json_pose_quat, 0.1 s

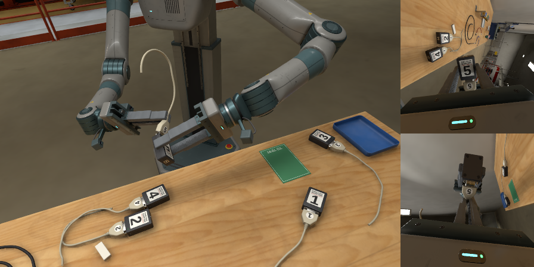R 620 284 234, -15 97 21, -47 11 -88, 8. L 693 326 201, 55 -74 -39, 46 -12 88, 49. Camera 1059 636 645, -66 -37 -65, -43 90 -7
{"right": {"position": [0.620, 0.284, 0.234], "rotation": [0.740, -0.623, 0.094, 0.235], "gripper": 0.008}, "left": {"position": [0.693, 0.326, 0.201], "rotation": [0.545, 0.744, 0.376, 0.093], "gripper": 0.049}}

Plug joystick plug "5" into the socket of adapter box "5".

{"right": {"position": [0.619, 0.281, 0.234], "rotation": [0.745, -0.612, 0.058, 0.261], "gripper": 0.000}, "left": {"position": [0.690, 0.324, 0.202], "rotation": [0.562, 0.746, 0.351, 0.059], "gripper": 0.039}}
